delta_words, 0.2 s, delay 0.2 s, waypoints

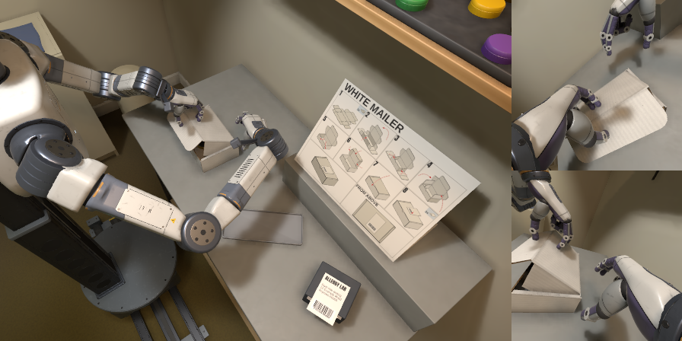R -45 852 735, -34 89 31, -15 -37 92, 82, tips 15 -2 125, 23 96 126, 6 95 126, -10 40 66, -21 39 60. L -230 847 796, -5 100 -3, -85 -6 -53, 50, tips 15 -14 125, 24 -78 125, 6 -81 125, -10 -41 61, -21 -40 55. Base. Camera 997, 0 82 57, 100 0 0

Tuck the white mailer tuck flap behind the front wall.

R right 20 down 10 away 20 tipnear 8 ccw 13 tipright 11 close 1t500501500i500500500m500500500r500500500l500500500 L down 1 tipaway 0 close 1t500501500i499499500m500501500r500500502l500501502 B500500500
